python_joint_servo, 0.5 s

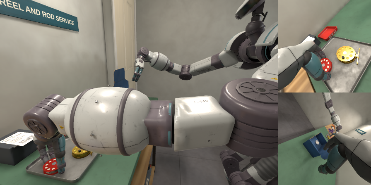R joints 84 41 -35 87 99 -84 -77, 800 -206 1019, 33 22 -92, -25 96 13, 69, tips 21 13 153, 30 103 154, 6 103 155. L joints 92 52 -60 57 90 -54 -30, 908 523 845, 0 0 -100, -91 42 -1, 64, tips 22 -15 153, 30 -99 155, 6 -100 155. Torso joints 424. Base. Camera 518 856 1211, 23 -94 -27, -97 -23 -1
right.servo_j([1.466, 0.722, -0.614, 1.522, 1.727, -1.466, -1.349])
right.gripper.move(0.069)
right.move_thumb(0.021, 0.013, 0.153)
right.move_index(0.030, 0.103, 0.154)
right.move_middle(0.006, 0.103, 0.155)
left.servo_j([1.598, 0.903, -1.056, 0.995, 1.566, -0.943, -0.520])
left.gripper.move(0.064)
left.move_thumb(0.022, -0.015, 0.153)
left.move_index(0.030, -0.099, 0.155)
left.move_middle(0.006, -0.100, 0.155)
torso.move(0.424)
base.move(0.000, 0.000, 0.000)

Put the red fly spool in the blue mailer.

right.servo_j([1.465, 0.724, -0.613, 1.524, 1.727, -1.465, -1.349])
right.gripper.move(0.070)
right.move_thumb(0.021, 0.014, 0.153)
right.move_middle(0.006, 0.103, 0.154)
left.servo_j([1.635, 0.923, -1.043, 1.033, 1.547, -0.993, -0.481])
left.gripper.move(0.045)
left.move_thumb(0.022, -0.033, 0.151)
left.move_index(0.030, -0.086, 0.153)
left.move_middle(0.006, -0.090, 0.153)
